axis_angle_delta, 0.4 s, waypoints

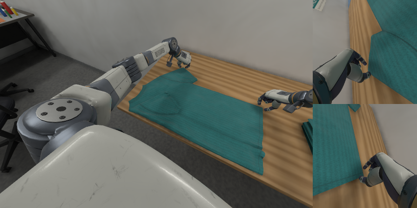R 750 -177 39, 14 -9 -99, 52 85 0, 14, tips 15 26 124, 15 68 126, 7 44 74, -10 40 66, -21 39 60. L 776 337 38, 41 20 -89, -43 90 0, 14, tips 15 -26 124, 15 -67 125, 6 -43 74, -10 -40 66, -22 -39 60. Base. Head 39 54. Camera 107 46 561, 46 37 -81, 63 -78 0

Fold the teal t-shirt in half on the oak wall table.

right position: 0.3 0.3 -2.2; rotation: -0.33 -0.94 0.03 0.7; gripper: 1.4; thumb: 0.0 0.0 0.0; index: 0.0 0.0 0.0; middle: 0.0 0.0 0.0; ring: 0.0 0.0 -0.1; little: 0.0 0.0 0.0
left position: 0.7 0.1 -2.2; rotation: 0.41 -0.44 0.80 1.1; gripper: 1.4; thumb: 0.1 0.1 0.0; index: 0.0 -0.1 0.0; middle: -0.1 0.0 0.0; ring: 0.0 0.0 0.0; little: 0.0 0.0 0.0
base: 0.0 0.0 0.0
